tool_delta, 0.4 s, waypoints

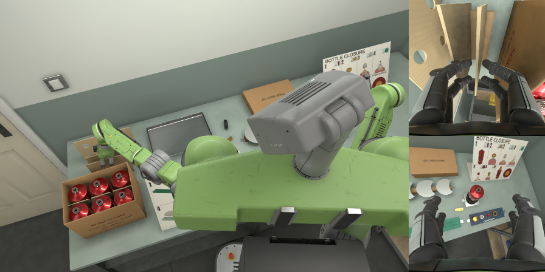R 576 869 767, 17 75 64, 95 -29 8, 126, tips 18 -74 147, 18 74 147, -18 74 147, -18 -74 147. L -534 1119 671, -31 95 4, 31 14 -94, 18, tips 18 17 146, 18 -17 146, -18 -17 147, -18 17 146. Base. Camera 1297, -5 82 58, 100 6 0

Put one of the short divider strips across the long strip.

R500500500500500500500i500500500m500500500 L501501504500500500501t500500501i500500500m500499500r500500500 B500500500
